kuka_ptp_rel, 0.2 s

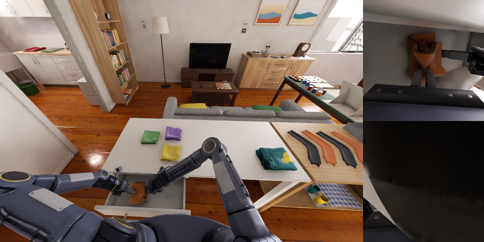R joints -12 93 31 91 -116 18 126, 336 237 750, 0 58 -82, 0 -82 -58, 0. L joints 71 55 27 107 -23 35 -35, 308 323 768, 0 -56 -83, -6 -82 56, 9. Torso joints 575. Base. Camera 57 8 1596, 75 4 -66, 5 -100 0

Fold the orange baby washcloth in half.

R: PTP_REL {A1 2.73, A2 -5.32, A3 1.40, A4 6.34, A5 0.92, A6 1.54, A7 0.79}
R: GRIP(15.0)
L: PTP_REL {A1 -2.30, A2 -4.73, A3 -1.01, A4 3.88, A5 -1.04, A6 -2.60, A7 2.38}
L: GRIP(6.0)
